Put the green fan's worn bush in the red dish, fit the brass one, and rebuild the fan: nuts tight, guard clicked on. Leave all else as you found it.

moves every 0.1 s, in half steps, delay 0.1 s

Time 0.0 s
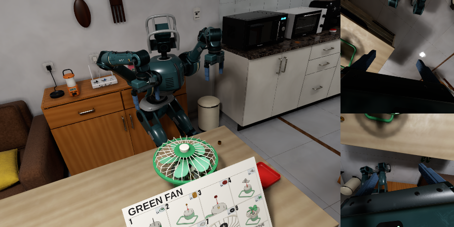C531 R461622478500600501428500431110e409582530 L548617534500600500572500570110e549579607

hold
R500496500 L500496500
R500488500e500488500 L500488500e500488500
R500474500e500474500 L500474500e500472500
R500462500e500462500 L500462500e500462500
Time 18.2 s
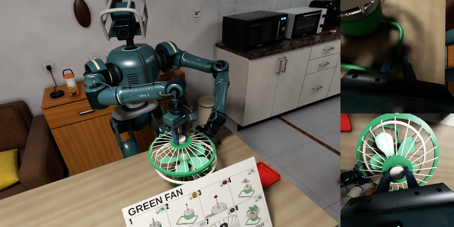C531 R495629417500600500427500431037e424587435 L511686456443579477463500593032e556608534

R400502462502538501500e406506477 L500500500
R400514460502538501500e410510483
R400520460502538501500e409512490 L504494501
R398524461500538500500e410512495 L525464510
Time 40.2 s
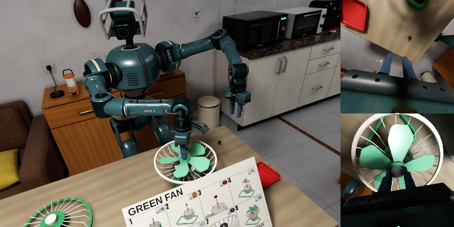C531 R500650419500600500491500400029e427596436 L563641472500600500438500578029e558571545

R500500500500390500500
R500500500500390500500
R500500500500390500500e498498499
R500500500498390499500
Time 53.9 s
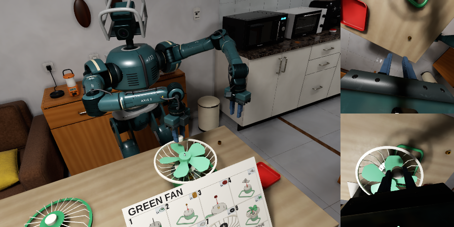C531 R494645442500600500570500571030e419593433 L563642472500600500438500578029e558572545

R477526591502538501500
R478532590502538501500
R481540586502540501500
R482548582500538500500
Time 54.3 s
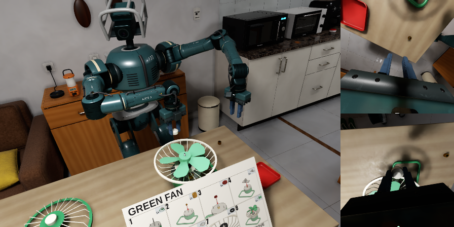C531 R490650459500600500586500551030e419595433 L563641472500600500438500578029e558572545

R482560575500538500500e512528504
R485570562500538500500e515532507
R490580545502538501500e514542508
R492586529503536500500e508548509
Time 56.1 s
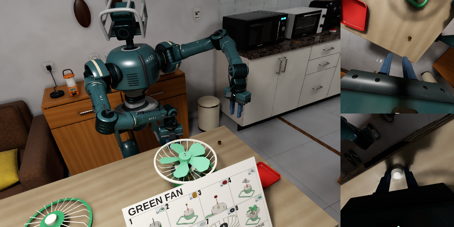C531 R486688477500600500599500511040e424616437 L563642472500600500438500578029e558572545

R500494500500502500500
R500470500500516500500
R500444500500530500500
R498434499500536500500
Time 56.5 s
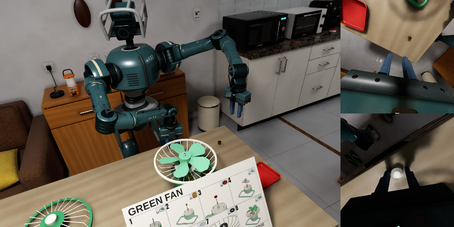C531 R486684477500600500600500503040e423614436 L563641472500600500438500578029e558571545

R500430497500538500503
R503422490500538500500
R506414479500538500505e495456491
R510418462500538500500e492452491
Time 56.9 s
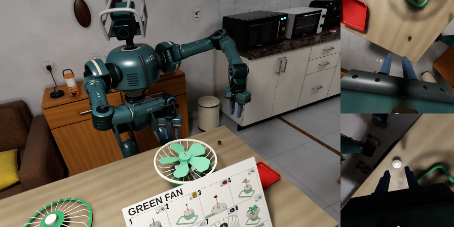C531 R486668475501600500597499475040e422606434 L563641472500600500438500578029e558572545

R513426444502538501508
R517438430502538501500
R519448421500536500503
R521460415500536500500
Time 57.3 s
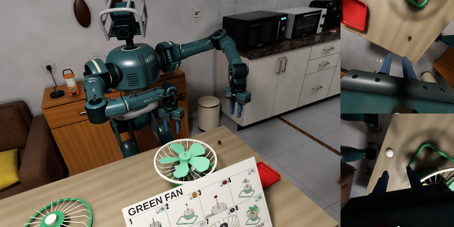C531 R489654465500600501587500451048e420600433 L563641472500600500438500578029e558571545

R522466413500538500503
R522474410499538502500
R521480408499538502503
R524486407498538499500e513486505 Le500500500
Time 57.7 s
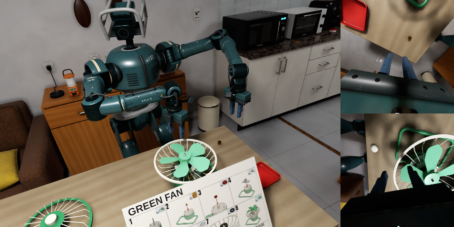C531 R493646446500600501570501429054e419596433 L563641472500600500438500578029e558571545

R523492409498536499503e518490506
R522504410500536500500e527496511 Le498496499
R520514416500534500500
R513512447498522499500
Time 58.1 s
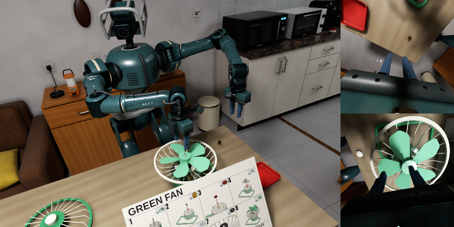C531 R498644426500600501548501412060e424594434 L563641472500600500438500578029e558571544

hold
R500502500
hold
hold
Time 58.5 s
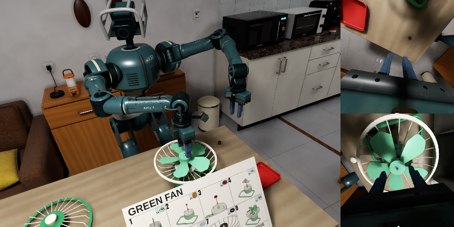C531 R500646419500600501539500408060e426595435 L563641472500600500438500578029e558571544

hold
R500518500
R500536500499500502500
R500534500
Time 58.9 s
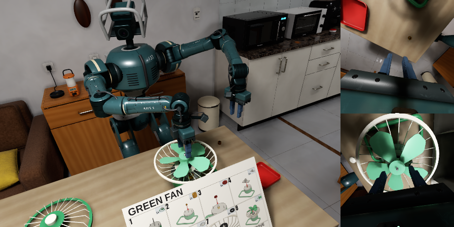C531 R500648419500600500539500408060e426597435 L563641472500600500438500578029e558571544

R502520501
R500510500
hold
hold
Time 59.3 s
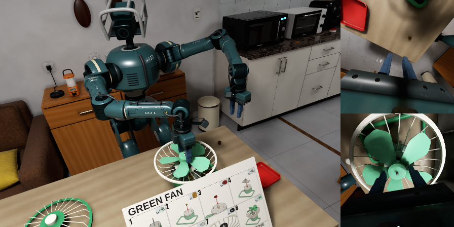C531 R500652419500600500539500408060e427598436 L563641472500600500438500578029e558571544

R500498500500500500460
R500498500500500500460
R500500500500500500460
R500500500500500500460
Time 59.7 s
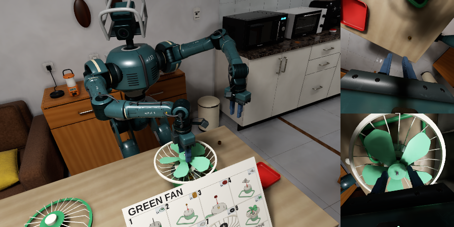C531 R500652419500600500539500408047e427598436 L563641472500600500438500578029e558571544

R500500500500500500490
R500500500500500500490
R500500500500500500490
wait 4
R500476500
R500454500
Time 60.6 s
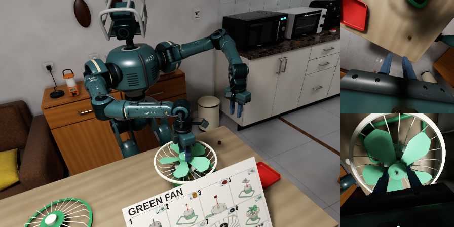C531 R500651419500600500539500408047e427598435 L563642472500600500438500578029e558571544

R500442500
R495444506500504500500
R466452527501516498500e461472485
R435464551500530500500
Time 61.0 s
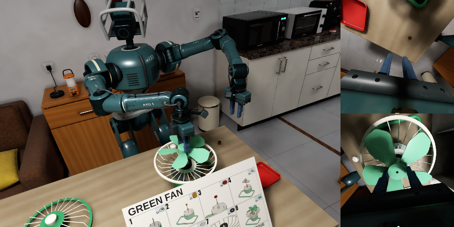C531 R499640420500600500536500407047e426593435 L563642472500600500438500578029e558571544

R416478562502536501500
R413488566502538501500
R413498569502538501500
R413506569502538501500
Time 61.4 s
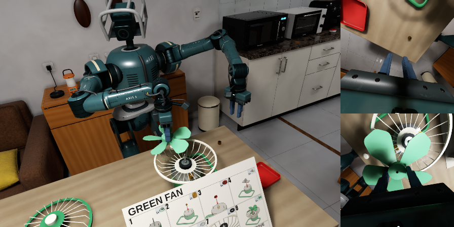C531 R479636435500600499507499400047e404591430 L563641472500600500438500578029e558571545

R413514569503540500500e424504496
R414524567503540500500e426506501
R417536564502538501500e431512504
R422552561502538501500
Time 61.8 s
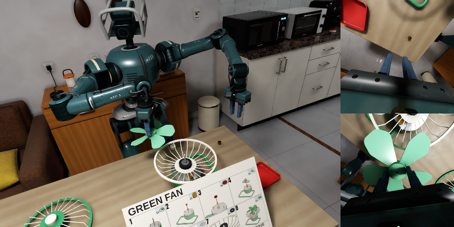C531 R463639448501600499482500402047e392592429 L563641472500600500438500578029e558571544

R435570551502538501500
R450586537502538501500
R470598522502538501500
R488606509500538500500
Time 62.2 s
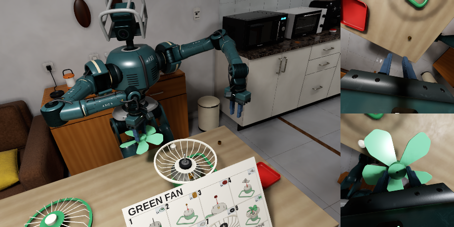C531 R450656457500600500455500411047e380599431 L563641472500600500438500578029e558571545

R498610503500538500500
R500604500500536500500e503542505
R500572500500522500500e502528504
R500538500
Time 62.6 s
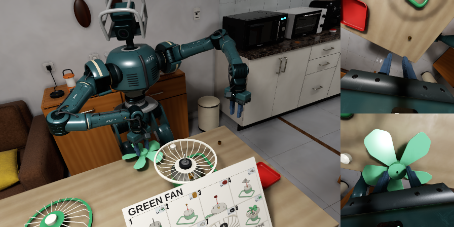C531 R449678458499600500433500426047e380610432 L563641472500600500438500578029e558571545

R500524500
R500522500
R500514500
R500506500
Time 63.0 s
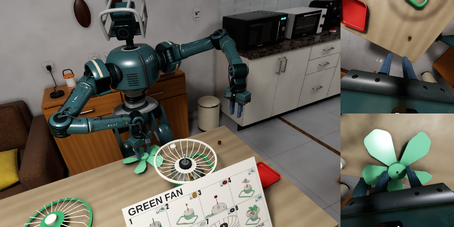C531 R449683458500600500432500427047e380613433 L563641472500600500438500578029e558571544

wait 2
R500504500
R500502500500500500513
R500500500
hold
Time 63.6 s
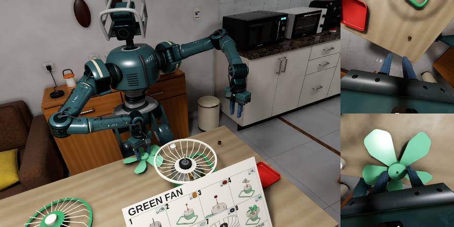C531 R450683458500600500432500427056e380613433 L563642472500600500438500578029e558571544

hold
R500496500
R500486500
R500476500500508500500
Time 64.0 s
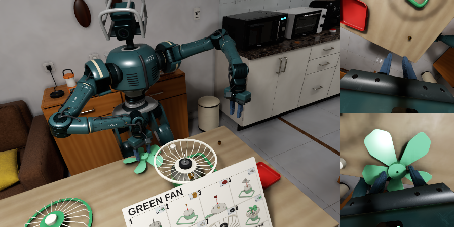C531 R450683458500600500432500427060e380613433 L563641472500600500438500578029e558571545

R498482499500546500500
R498494499500588500500
R500500500500608500500e498510503
R500500500500610500500
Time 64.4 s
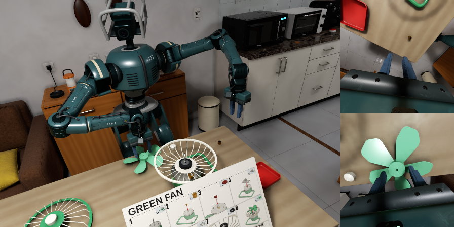C531 R449680458500600500407500463060e379613433 L563641472500600500438500578029e558571545

R502500501500610500500
R501494498500606500500
R508456493500578500500e501488496
R516416490500548500500e511466489
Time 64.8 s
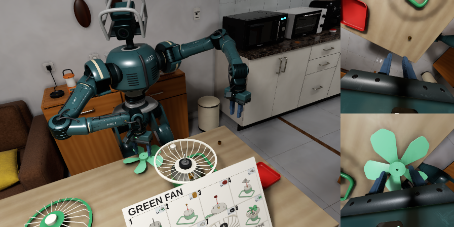C531 R450678458500600501408499539060e379616434 L563641472500600500438500578029e558571544

R530404478500534500500e525464487
R544412466500532500500e537464486
R557424456500530500500
R568434449500530500500
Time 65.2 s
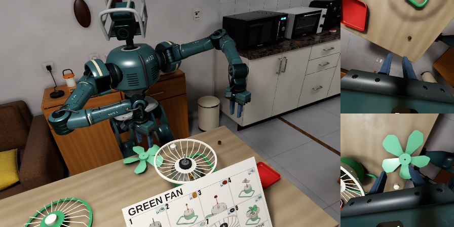C531 R457659452500600500422500562060e383609431 L563641472500600500438500578029e558571544

R574446444500530500500
R577456441500530500500
R579466438500530500500
R583474436498532499503
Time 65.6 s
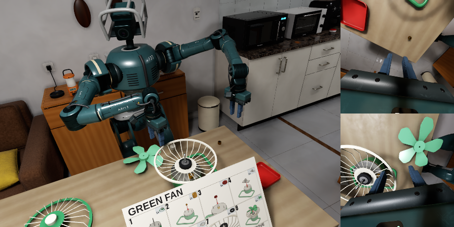C531 R476646438499600501440499580060e402603430 L563641472500600500438500578029e558571545

R583482436498532499500
R585490434498530499500e585480515
R585504434498530499500
R578518439498528499500
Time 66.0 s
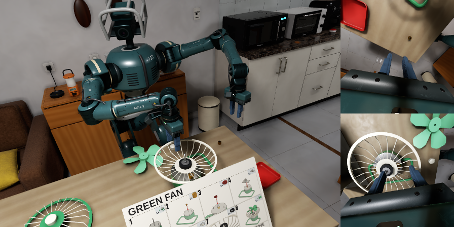C531 R492644426500600501458499591063e415600432 L563641472500600500438500578029e558571544

R547534463498518499500
R515542484
R498546496
R498542499
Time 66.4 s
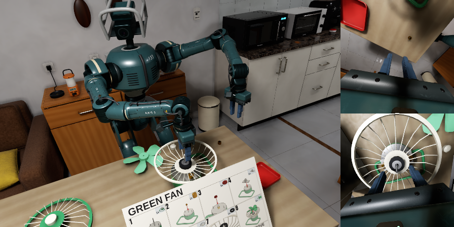C531 R500651419500600501469499595063e427601436 L563641472500600500438500579029e558571544

R500528500
hold
hold
hold
R500518500499510502500
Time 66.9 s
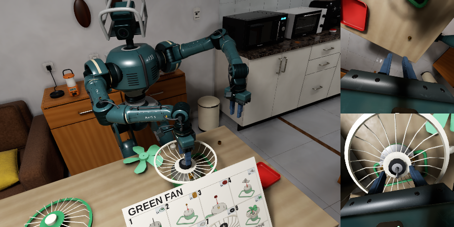C531 R500655419500600500468500595063e426604436 L563641472500600500438500578029e558571544

R500536500499520502500
R500538500500526500500
R501528498500524500500
R500516500500514500500
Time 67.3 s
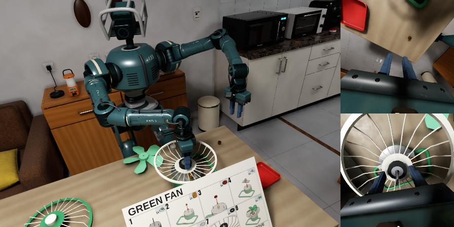C531 R500661419500600500480500598063e427607436 L563641472500600500438500578029e558571544

R500506500
hold
R500500500500500500460
R502500501500500500460
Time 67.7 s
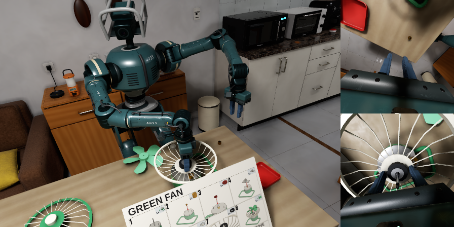C531 R500663419500600500487500599063e427608437 L563641472500600500438500578029e558571544

R500500500500500500460
R500500500500500500460
R500500500500492500490e500490497
R500500500500454500490
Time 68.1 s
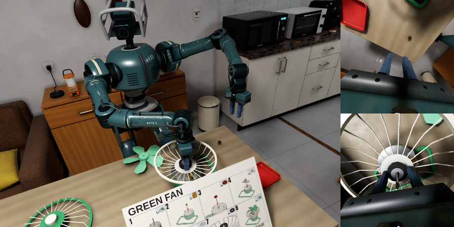C531 R500663419500600500487500599051e427608437 L563641472500600500438500578029e558571544

R500502500500412500490
R500502500500394500500
R500502500500390500500
R500504500500388500500e498494499
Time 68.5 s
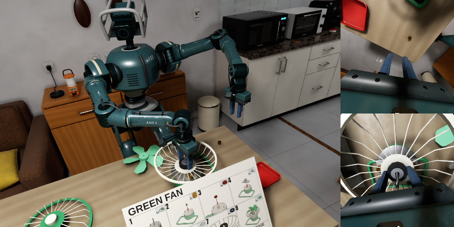C531 R500663419500600500438500578051e427607436 L563641472500600500438500578029e558571545

R500502500500388500500
R500502500500388500500
R500502500500388500500
R500502500500388500500e498492499
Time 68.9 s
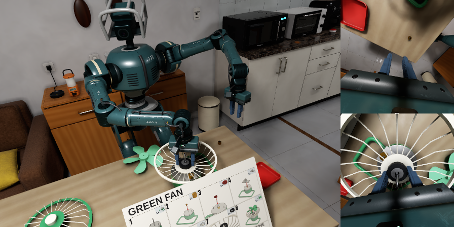C531 R500663419500600500400500506051e427606436 L563641472500600500438500578029e558571545

R500500500500390500500
R500500500500388500500
R500500500500388500500
R500500500500388500500
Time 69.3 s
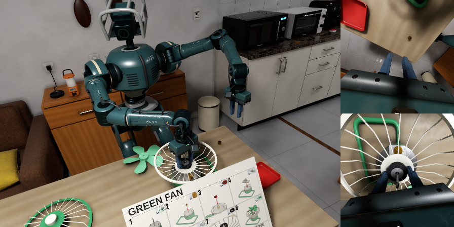C531 R500663419500600500428500430051e427605436 L563641472500600500438500578029e558571545

R500500500500388500500e500494500
R500500500500390500500
R500500500500390500500
R500500500500388500500e501492498
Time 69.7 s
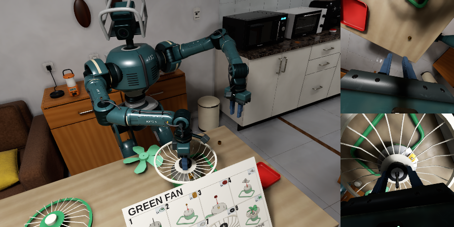C531 R500663419500600500503500400051e427605436 L563641472500600500438500578029e558571544

R500500500500388500500
R500498500500388500500
R500498500500388500500
R500498500500388500500
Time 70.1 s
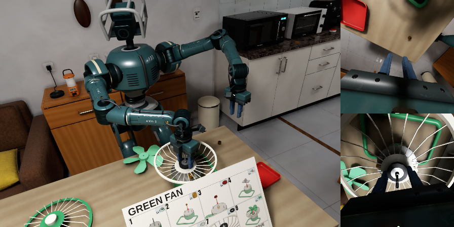C531 R500663419500600500576500435051e427604436 L563642472500600500438500579029e558571545

R500498500500388500500e500494500
R500498500500388500500
R500498500500390500500
R500498500500390500500
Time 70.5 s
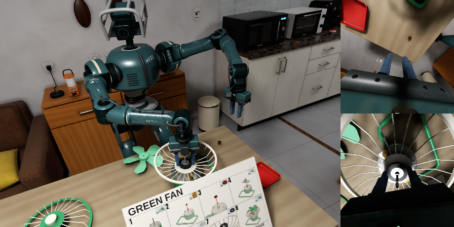C531 R500663419500600500597500523051e427604436 L563641472500600500438500578029e558571544

R500498500500396500500e500494500
R500500500500434500500
R500500500500476500500
hold
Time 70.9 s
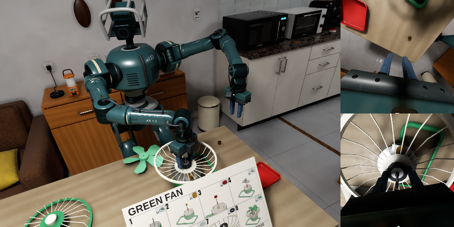C531 R500662419500600500568500573051e427603436 L563641472500600500438500578029e558571544

hold
R500500500500544500512
R500500500500590500500
R500500500500606500500e500500500
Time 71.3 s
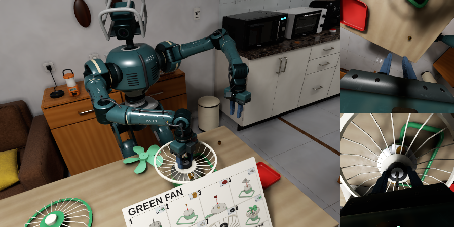C531 R500662419500600500582500558058e427604436 L563641472500600500438500578029e558571544

R500500500500608500500
R500498500500608500500
R500500500500608500500e498498499
R500500500500608500500
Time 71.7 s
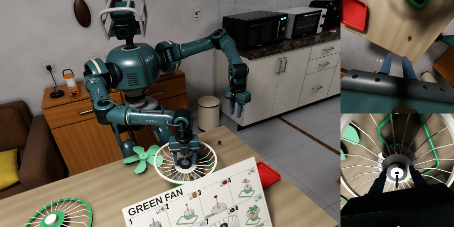C531 R500662419500600500600500491063e427604436 L563641472500600500438500578029e558571544

R498500499500608500500
R500500500500606500500
R500502500500606500500
R502500501500608500500e502498501
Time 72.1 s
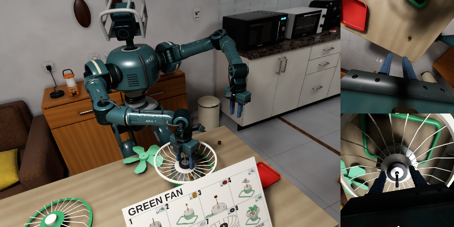C531 R500662419500600500563500422063e427604436 L563641472500600500438500578029e558571545

R500500500500608500500
R500500500500608500500
R500500500502608501500
R500500500500608500500e500498500
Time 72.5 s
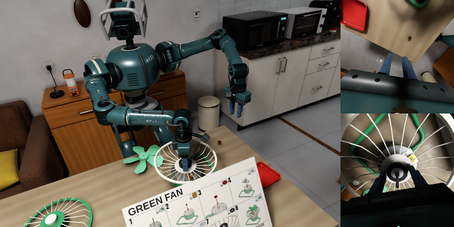C531 R500662419500600500487500401063e427605436 L563641472500600500438500578029e558571544

R500500500500608500500
R500500500501608498500
R500500500501606498500
R500500500500606500500e497502500
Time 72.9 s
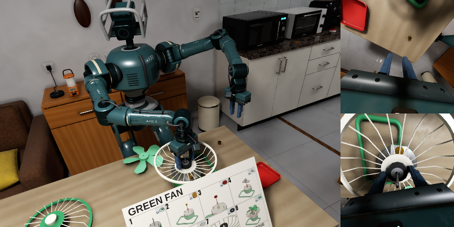C531 R500662419500600500419500441063e427605436 L563641472500600500438500578029e558571544

R500500500500608500500
R500500500500608500500
R498500499500608500500e498498499
R500500500500608500500
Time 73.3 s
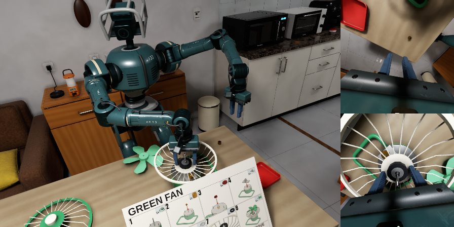C531 R500662419500600500404500527063e427606436 L563641472500600500438500578029e558571545

R500500500500608500500
R499500502500608500500
R500500500500600500460
R500500500500560500460
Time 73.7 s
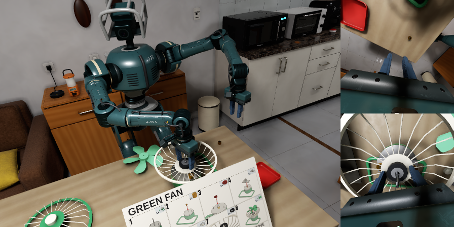C531 R500662419500600500444500583063e427607436 L563641472500600500438500578029e558571545

R500500500500512500460
R500500500500456500460e501490498
R500500500500412500490
R500500500500392500490
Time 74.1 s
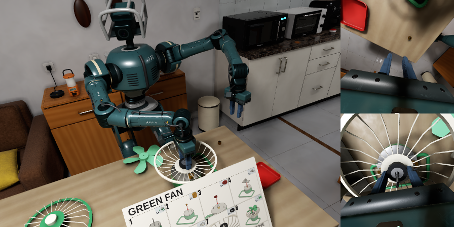C531 R500662419500600500447500585052e427606436 L563641472500600500438500578029e558571544

R500500500500390500490
R500500500500390500500
R500500500500390500500e501490498
R500500500500390500500
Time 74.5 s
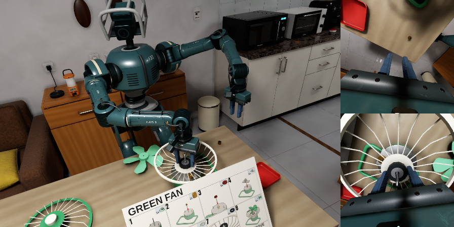C531 R500662419500600500404500529052e427607436 L563641472500600500438500578029e558571544

R500500500500390500500
R500500500500390500500
R500500500500388500500
R500500500500388500500e500494500
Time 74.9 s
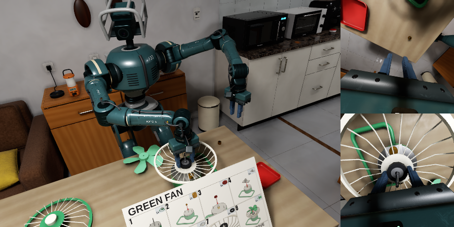C531 R500662419500600500414500450052e427605436 L563641472500600500438500578029e558571544

R500500500500390500500
R500500500500390500500
R500500500500390500500e498492499
R500500500500390500500
